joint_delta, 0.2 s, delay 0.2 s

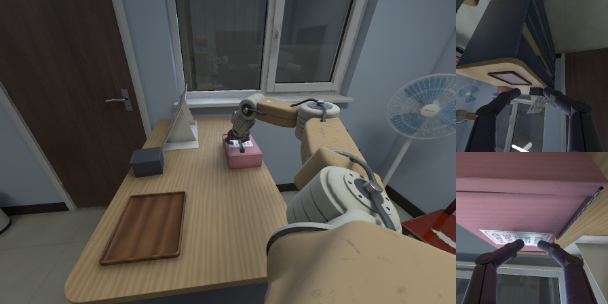R joints 114 83 -113 76 -56 -28 38, 421 -761 946, 41 -57 -72, 80 60 -3, 22, tips 0 -21 145, 0 17 145. L joints 94 33 -90 67 -49 38 -21, 534 109 987, 10 -80 -59, 96 24 -16, 38, tips 0 27 146, 0 -27 147. Torso joints 452. Base. Head -60 30. Camera 71 -80 1345, 43 -75 -51, -87 -50 0

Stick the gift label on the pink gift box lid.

R486488498487504502501502t500499502i500503502 L500498499496500502499499t500499499i500500499 B500500500 E501500
